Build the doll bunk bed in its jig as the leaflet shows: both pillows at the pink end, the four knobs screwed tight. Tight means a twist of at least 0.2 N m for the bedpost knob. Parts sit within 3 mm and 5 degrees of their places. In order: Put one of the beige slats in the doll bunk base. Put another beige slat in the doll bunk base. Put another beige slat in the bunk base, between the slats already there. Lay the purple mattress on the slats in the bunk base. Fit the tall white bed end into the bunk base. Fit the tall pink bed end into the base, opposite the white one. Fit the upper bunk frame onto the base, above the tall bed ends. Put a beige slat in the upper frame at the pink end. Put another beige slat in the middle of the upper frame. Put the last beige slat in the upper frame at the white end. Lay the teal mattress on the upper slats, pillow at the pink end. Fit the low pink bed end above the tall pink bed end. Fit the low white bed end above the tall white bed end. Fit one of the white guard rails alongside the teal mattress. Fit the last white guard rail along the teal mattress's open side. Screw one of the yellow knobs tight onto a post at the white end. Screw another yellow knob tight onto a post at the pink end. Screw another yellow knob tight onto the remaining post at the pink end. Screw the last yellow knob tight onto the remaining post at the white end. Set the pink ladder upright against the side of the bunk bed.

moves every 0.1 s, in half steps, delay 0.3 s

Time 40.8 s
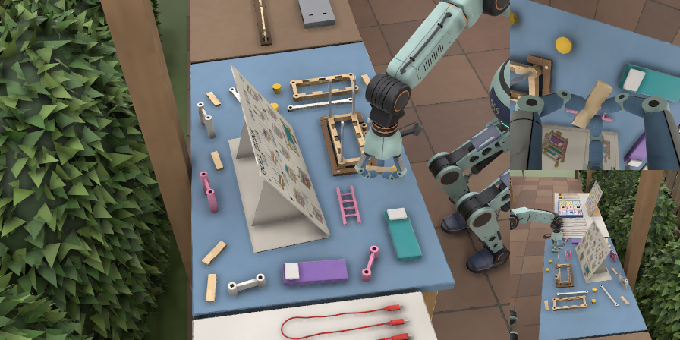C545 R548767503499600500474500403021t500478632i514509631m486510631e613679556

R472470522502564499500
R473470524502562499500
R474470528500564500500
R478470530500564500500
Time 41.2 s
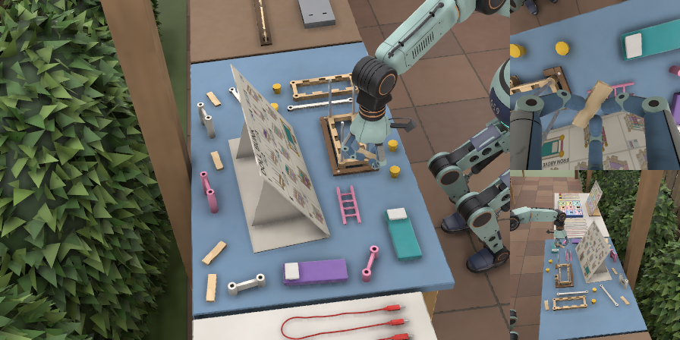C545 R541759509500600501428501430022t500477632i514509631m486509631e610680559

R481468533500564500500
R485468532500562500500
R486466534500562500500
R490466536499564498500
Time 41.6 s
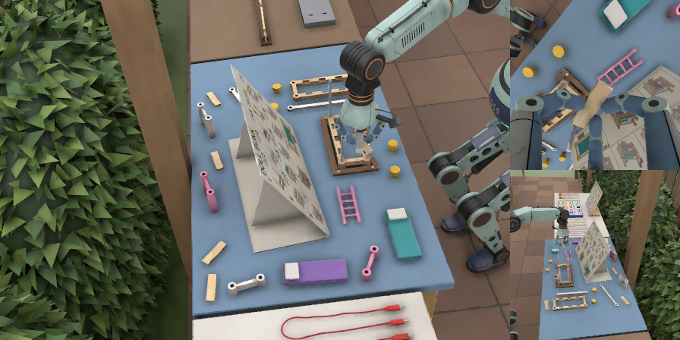C545 R536752515501600501404501472022t500477632i514509631m486509631e609679562

R493470536499562498500
R497468538500564500500
R501470537502564499500
R501470537500564500500
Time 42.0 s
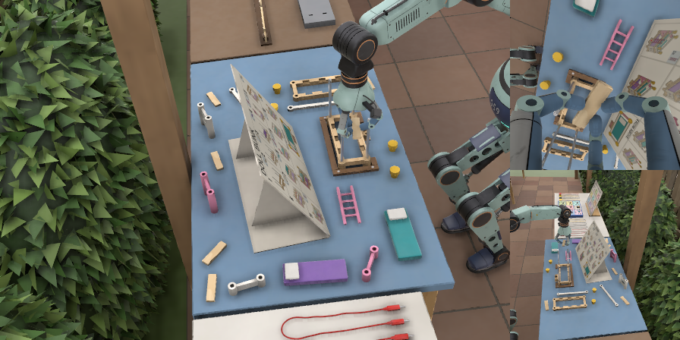C545 R534745523501600500402501519022t500477632i514509631m486509631e609676566

R504472537499564498500
R507474538499564498500
R506478536500562500500
R506484536500562500500
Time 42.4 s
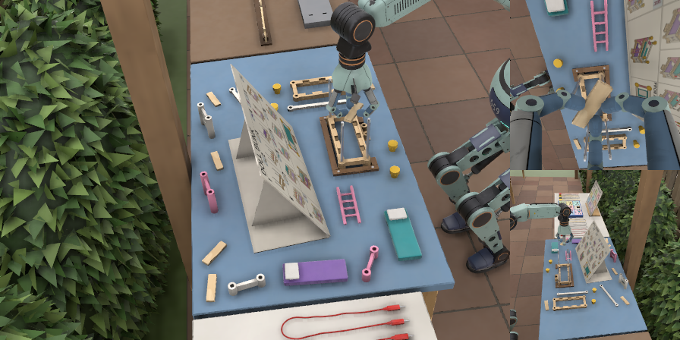C545 R534738531501600499422502563022t500477632i514509631m486509631e611670571

R507492538499564498500
R506506536499562498500
R505538532500556500500
R503570526500546500500
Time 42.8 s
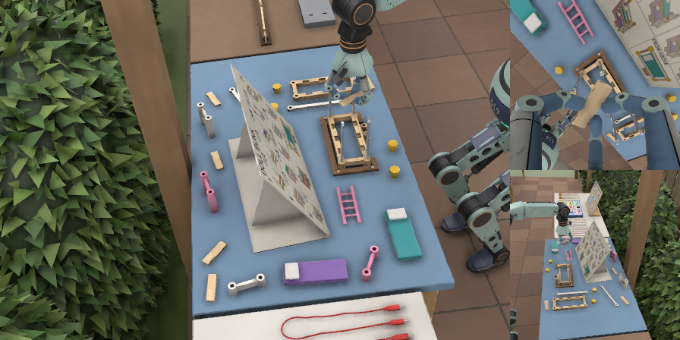C545 R536735539501600498460502591022t500477632i514509631m486509631e615665576

R501594514500526500500
R500606503
R499610498t500507496m499495499
R499608498
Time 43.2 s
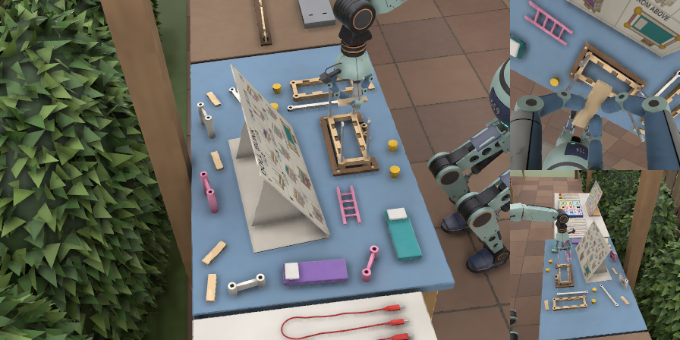C545 R537745544500600497491503600022t500477632i514509631m486509631e616663578

R500604500
R500594500
R500570500
R500546500
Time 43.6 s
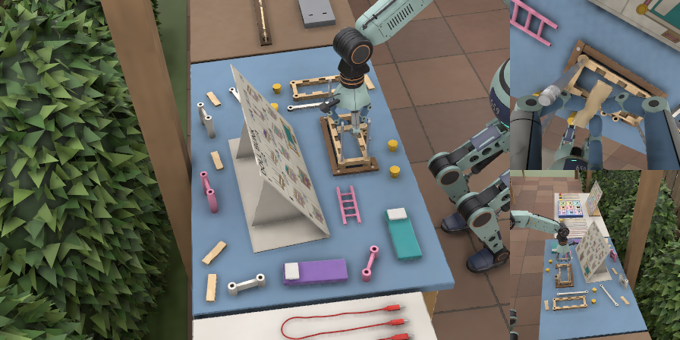C545 R537772544501600498492502600022t500477632i514509631m486509631e609671576

R500520500
R500506500
hold
hold
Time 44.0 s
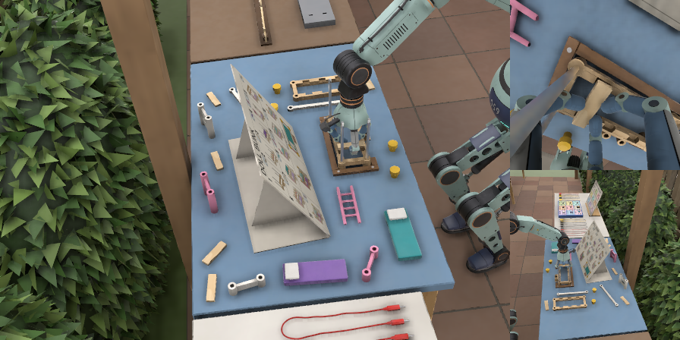C545 R537783544501600498492502600022t500477632i514509631m486509631e606675574

R502504499492500503500
R502508499488500507500
R501508502
R503506500
R504506499
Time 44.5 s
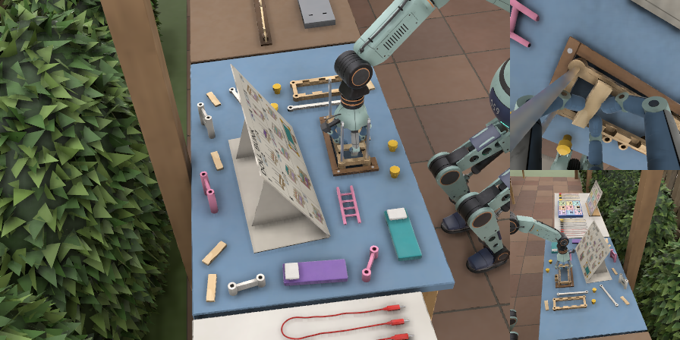C545 R537783544498600494492506600022t500477632i514509631m486509631e606674575

R504502499499500498500
R503500500501500494500
R500502500501500492500
R498504501
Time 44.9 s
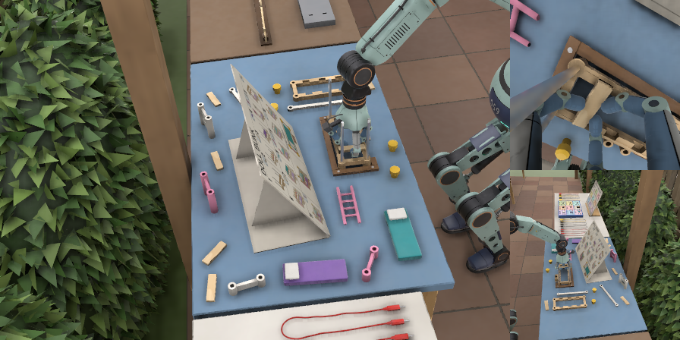C545 R538785544497600492492508599022t500477632i514509631m486509631e607673576

R498502504
R499500506503500500500
R500502503
R498504501506500501500t500506498i496497497m505497497
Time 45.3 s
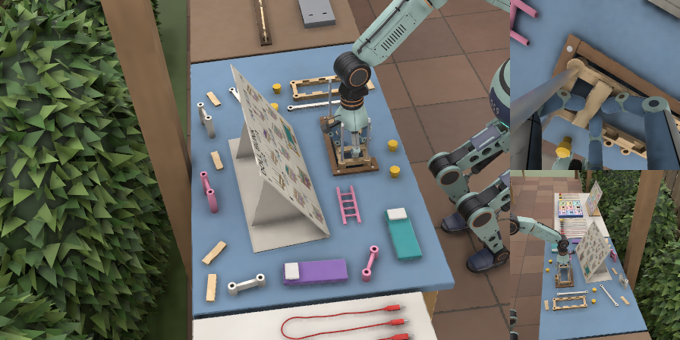C545 R537785544501600492492508599022t500477632i514509631m485509631e605675576

R497506500508500501500
R499506498508500501500
R500506497508500501500
Ri498496498m501496498
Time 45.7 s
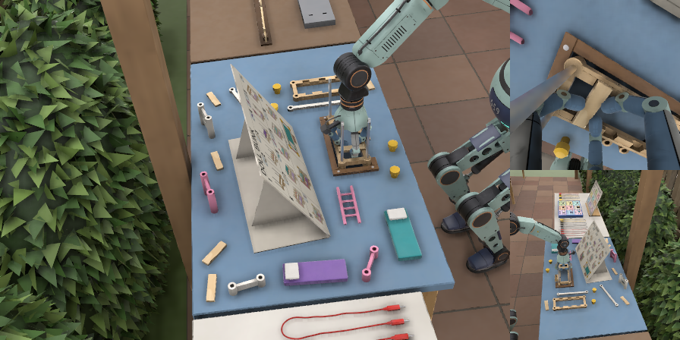C545 R537786545501600497492504600021t500478632i514510631m487510631e605676574

hold
hold
Rt500494503i498497501m502497501
Rt500493503i499496501m501495501
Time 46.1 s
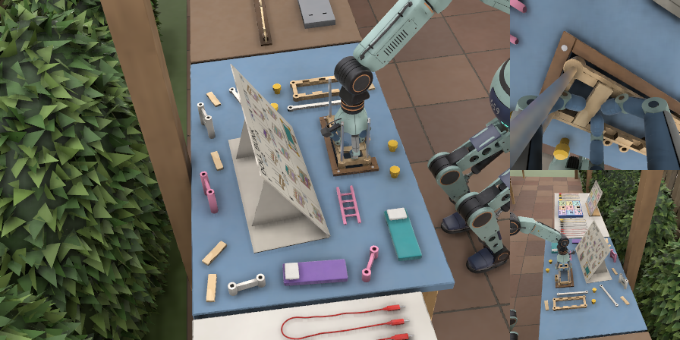C545 R537786545500600500492500600020t500478632i513510630m488510630e605677573

Rt500493503i500495501
Rt500493503i500495501m500495501
R500506497t500494502i499496501m501496501
Ri498498500
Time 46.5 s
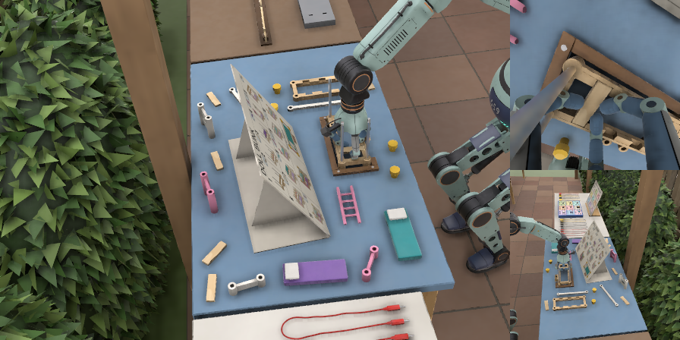C545 R537786545500600500492500600020t500474634i512507632m489507631e605676573

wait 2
Rt500502500i496501501m504501501
Rt500503499i496502500m504502500
Ri495502500m505502500
Rt500502499i496500500m504500500
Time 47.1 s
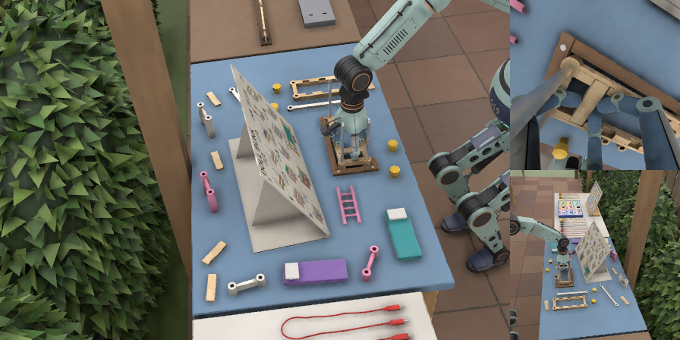C545 R537786545500600500492500600019t500471635i511506632m490505633e605676573

R500506500t500500499i498499500m502499500
R500502503t500499500i501499500m500499500
R500496503t500498500i503500499m498500499
R500488503t500497500i504502499m496502499
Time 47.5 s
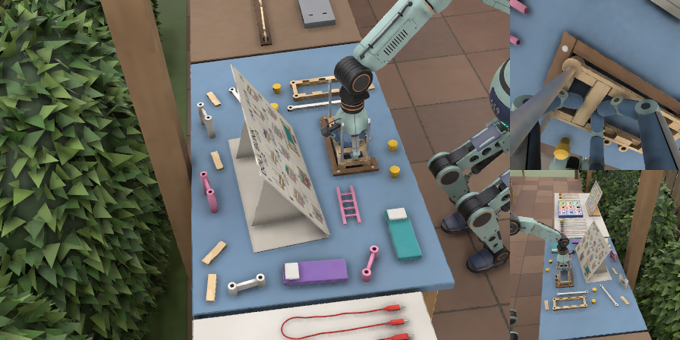C545 R537786545501600500492500600015t500474634i507508634m493508634e605677573

R501480502t500495500i506503500m494503500
R501470502t500491502i517509500m483509500
R500458500t500496499i515507500m485507500
R500436500t500501499i512505500
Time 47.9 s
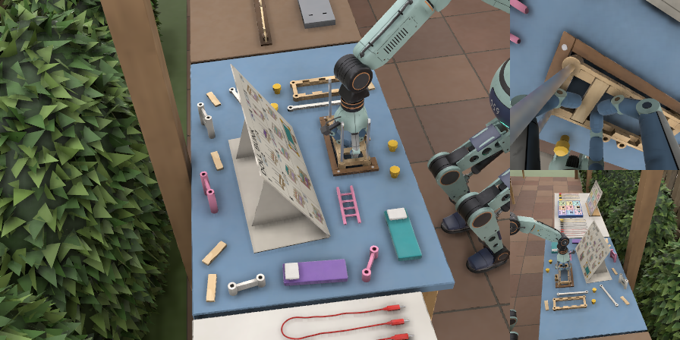C545 R537783545501600500492500600022t500470634i510509633m490509633e606675574

R500416500
R501402502t500504499i502500500m498500500
R504398505500496500500
R512400518502486499500
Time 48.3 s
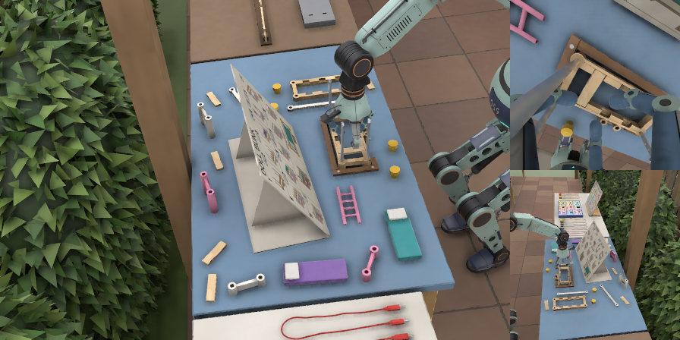C545 R537773545500600500492500600044t500467633i525515633m476515633e608671575

R524412537502474499500
R540440557500458500500
R550468573500446500500
R555490582502442499500
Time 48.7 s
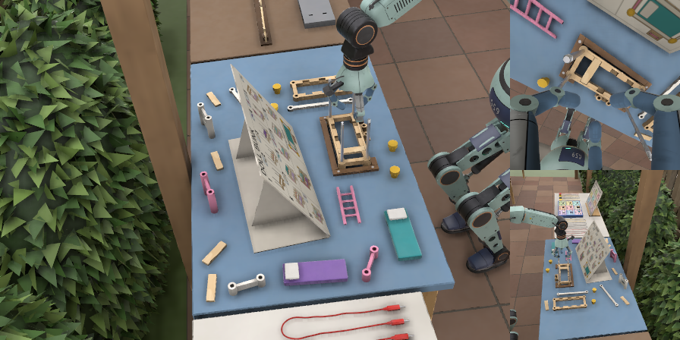C545 R539751548500600500485500599043t500470632i526515633m475515633e615663578

R554504584502440499500
R550510588502438499500
R541512590502438499500
R532512595502438499500
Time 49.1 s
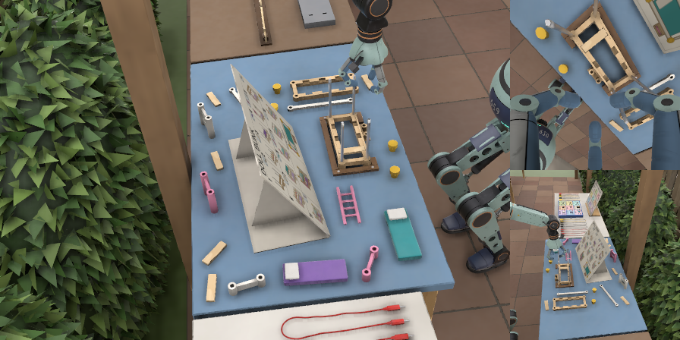C545 R552745566500600500443500582043t500470632i526515633m475515633e630650589

R522510598502438499500
R512510598502440499500
R503512600503438500500
R494512599503438500500
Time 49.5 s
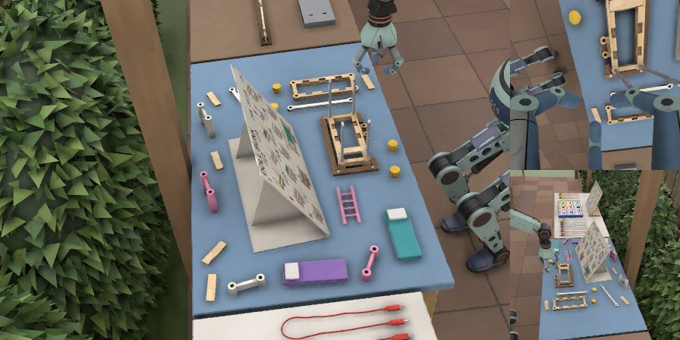C545 R559748586500600499412500548043t500470632i526515633m475515633e637646594

R492516599502440499500
R489532593502444499500
R489552586503448500500
R490574562503462500500
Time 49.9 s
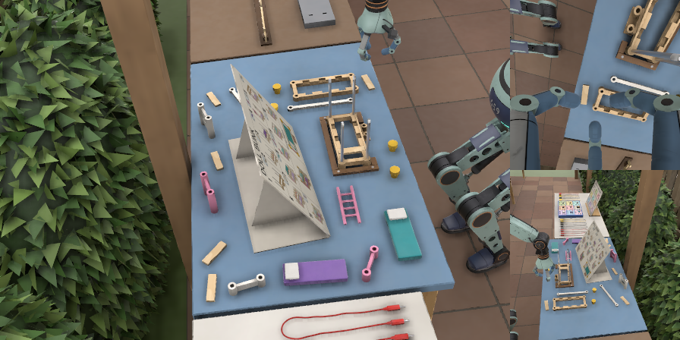C545 R559750605500600499401500510043t500470632i526515633m475515633e637646598

R494592538503474500500
R495598517
R498590504501496502500
R500568500
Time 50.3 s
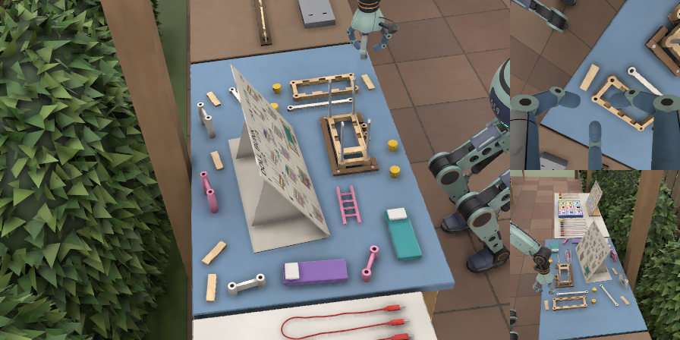C545 R558765622500600500403500475043t500470632i526515633m475515633e626652604

R499544498
R500522497
hold
hold
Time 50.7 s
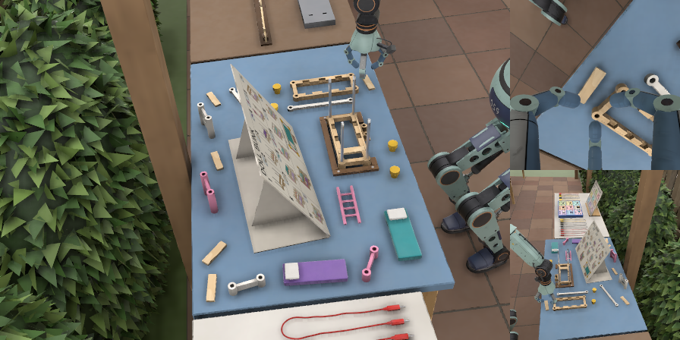C545 R557780622500600500404500474043t500470632i526515633m475515633e618657605

hold
R507510499500504500500
R514522499500506500500
R512536498500506500500
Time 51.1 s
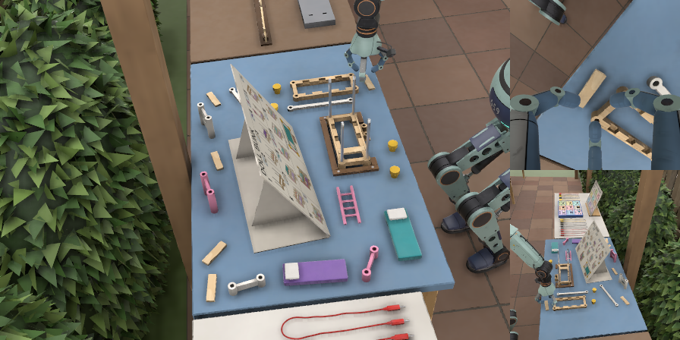C545 R557781622500600500404500474043t500470632i526515633m475515633e618657605

R507544499500506500500
R503538500
R500524500
R502518499
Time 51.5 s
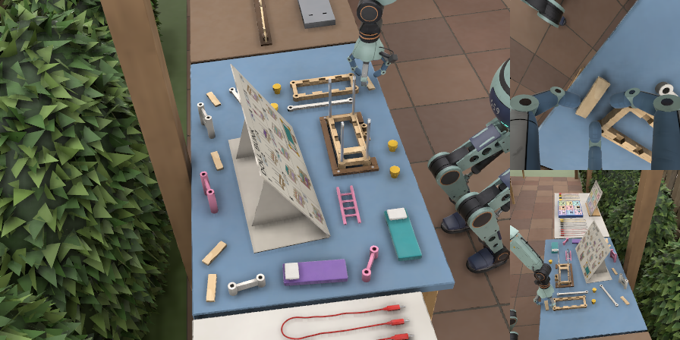C545 R560788622500600500402500478043t500470632i526515633m475515633e615660606

Rm499501501
hold
Rm499501502
hold
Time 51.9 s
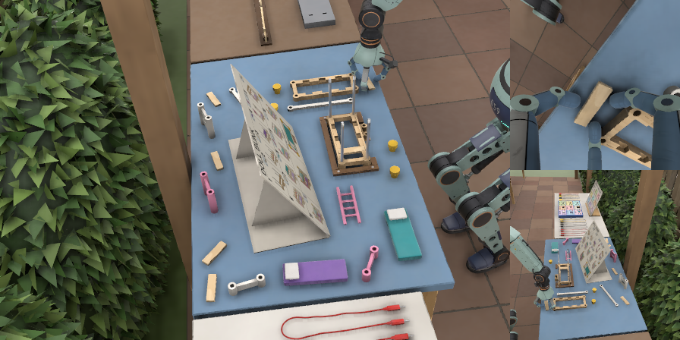C545 R559790622497600502402498479043t500470632i526515633m475514631e614660605

R503508500m499502503
R503504500
R500504500m499501503
hold
Rm500501502
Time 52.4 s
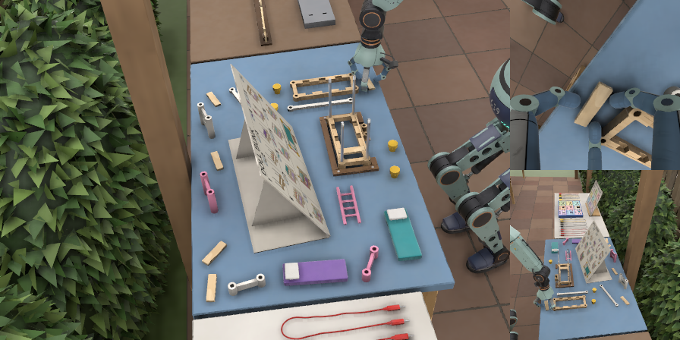C545 R560790622498600502402498479044t500470632i526515633m474515632e615660605

hold
hold
R500506500
R500504500
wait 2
Rt500506500i496497500m506497499
hold
Ri496497500
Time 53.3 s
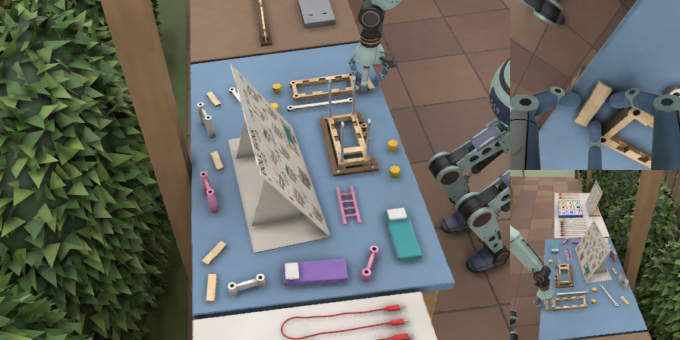C545 R560789622499600501402499479044t500470632i526515633m474515634e615660606

Rt500503500i495497500m506498499
R500502500t500503500i495498500m505498500
Ri495498500m505498500
Rt500503500i495497500m504497500
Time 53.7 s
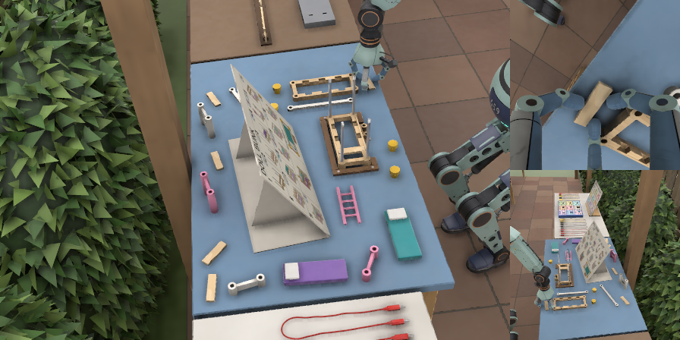C545 R560790622499600501402499479032t500476632i521512633m480512633e614660606

Rt500498500i495497500m505497500
Ri500499500m505497500
Rm505496499
Rm505496499
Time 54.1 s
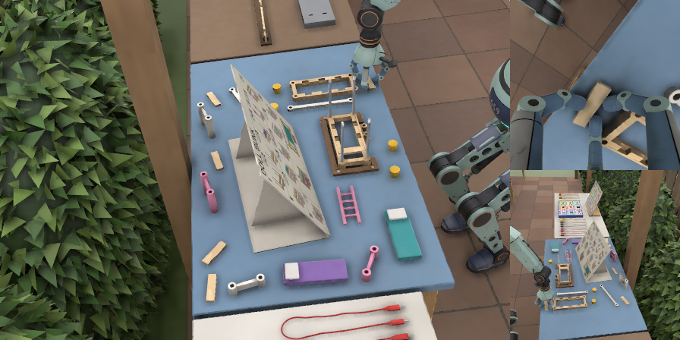C545 R560790622500600500402500479024t500478633i516510633m484510633e614660606

Rt500502500i498499499m501499499
Rt500505498i495497497m503498497
Rt500507497i492496495m505496495
Rt500507497i493495496m506495495
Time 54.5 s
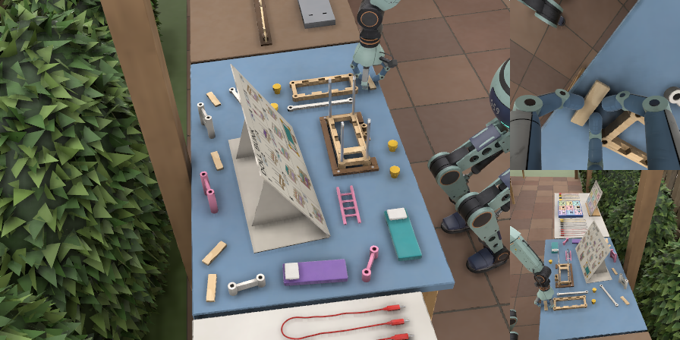C545 R560790622500600500402500479022t500476633i517509633m488508633e614660606

Rm505494496
Ri498496498m503494497
Ri499496499
hold
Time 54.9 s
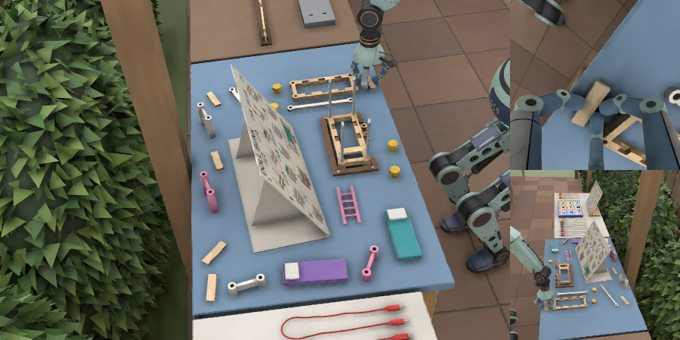C545 R560790622500600500402500479016t500477633i510508630m491508631e614660606

Ri500495499m500494498
hold
R500498500
R500488500
R499474498500498500500t500507495i501495499m500494498
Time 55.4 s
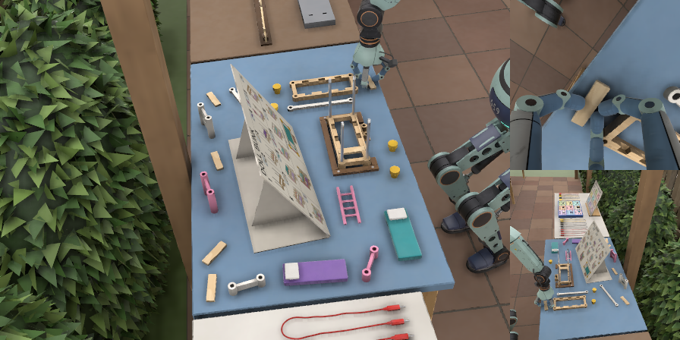C545 R560790622500600500402500479016t500477633i510508630m492508631e614660606

R499458496500496500500t500507496i498497498m503496497
R493440485500490500500
R486424470500478500500
R480420452502464499500
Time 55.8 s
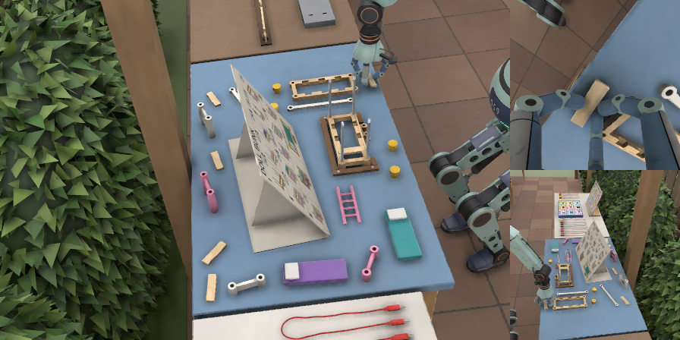C545 R560784621500600500403500477015t500476634i510507630m492507630e617658605

R475422436502452499500
R470428427502446499500
R467434424500444500500
R466436419499440498500
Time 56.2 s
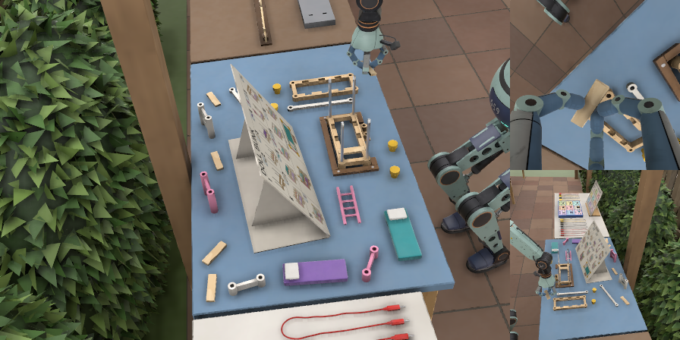C545 R555768612500600501411500454014t500476634i509507630m493507630e625652601

R465438418500438500500
R466438419500440500500
R466438419500440500500
R466442422500442500500
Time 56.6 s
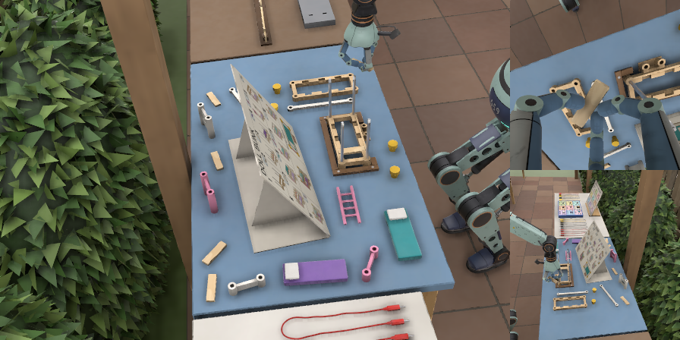C545 R548754595499600501440501420014t500476634i509507630m493507630e626652596

R464448419500440500500
R467476424500444500500
R473524434500452500500
R479566455498466501500
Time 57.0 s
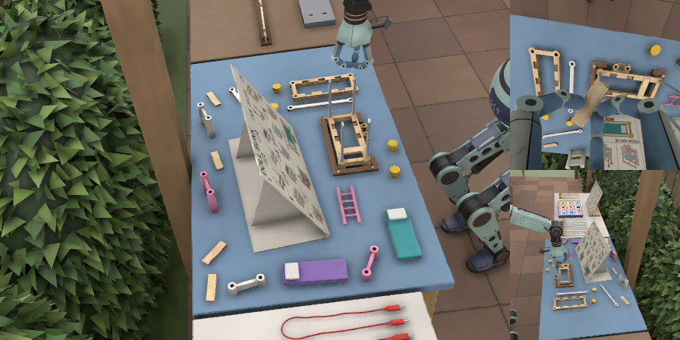C545 R540741577499600502481501402014t500476634i509507630m493507630e624654591

R488592479498482501500
R496604495
R500606500
R500602500
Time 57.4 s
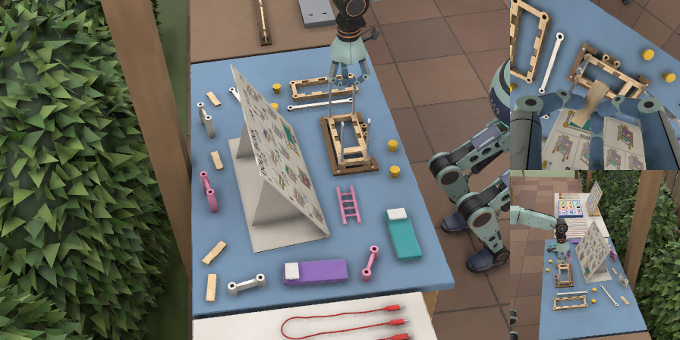C545 R536752567499600501507501400014t500476634i509507630m493507630e616660586

R500594500
R500576500
R500552500
R500530500
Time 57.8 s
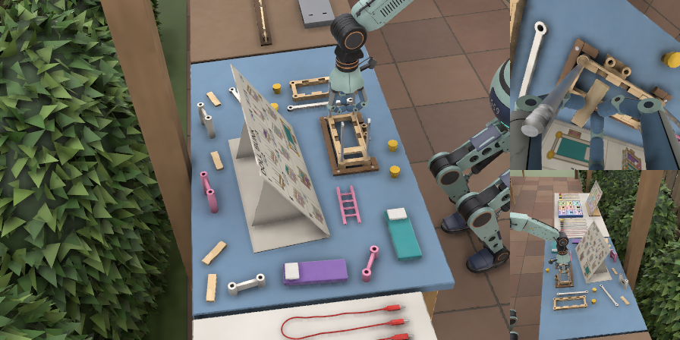C545 R536775567499600501507501400014t500476634i509507629m493507629e609667584

R500512500
hold
hold
R500502497508500497500
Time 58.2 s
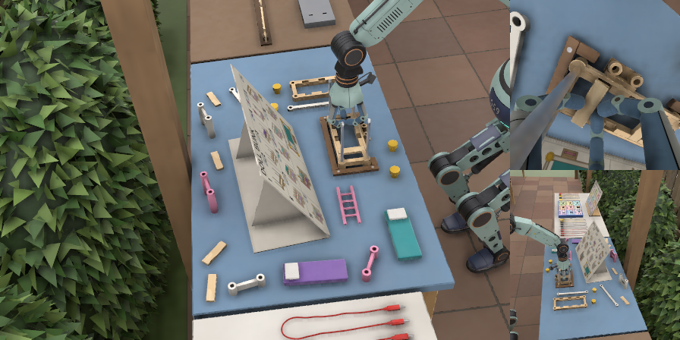C545 R536782567499600501507501400014t500476634i509507629m493507629e607670584

R498504494514500492500
R497506492515500490500
R498506494514502492500
R499506496
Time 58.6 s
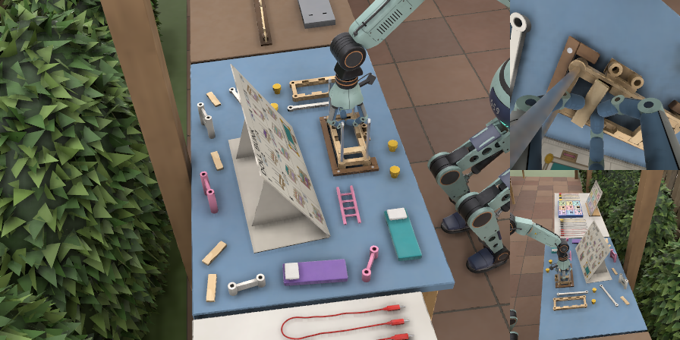C545 R536783567501600506507506400014t500476634i509507629m493507629e606672582

R499506498503500498500
R497504500500500500500
R496506501500500503500
R496506501499500506500
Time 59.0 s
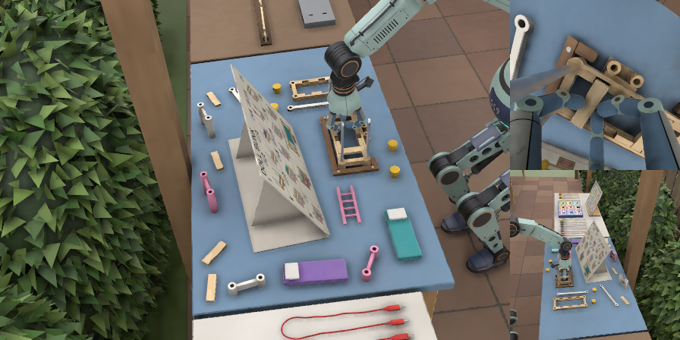C545 R535784566506599512507512401014t500476634i509507629m493507629e603676580

R498504501501498507500
R500502497499498506500
hold
R502504496497500500500
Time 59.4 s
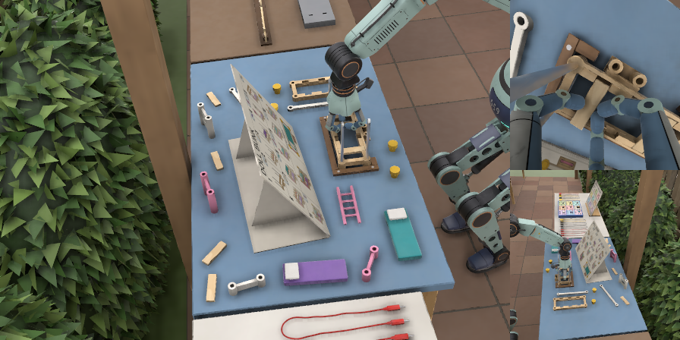C545 R535784566502599512507512401013t500477633i509507629m494507629e604675580

R502504496494500499500
R502506496493500498500
R503510498492502499500
R502512499490502500500
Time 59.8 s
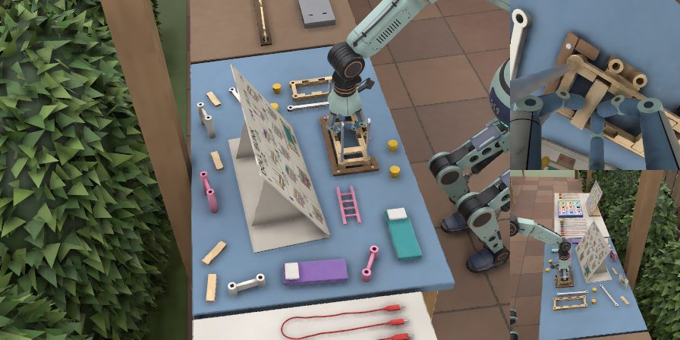C545 R535784566501599511507511401014t500476633i509507629m494507629e604674580

R502512499492500499500
R502512499493500498500
R502512499
hold
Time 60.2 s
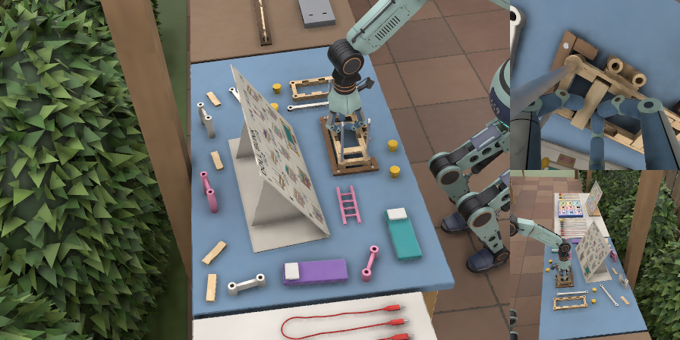C545 R535785566501600505507505400014t500476632i509508630m494508629e604674581

hold
R502504499t500506499i499496498
R502496499
R502490499
R502486499
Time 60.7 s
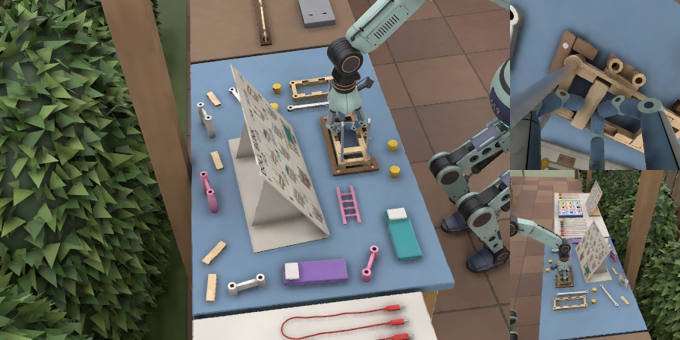C545 R535784566501600504507504400014t500476632i509508630m494508629e604673582

R502488499
hold
hold
hold
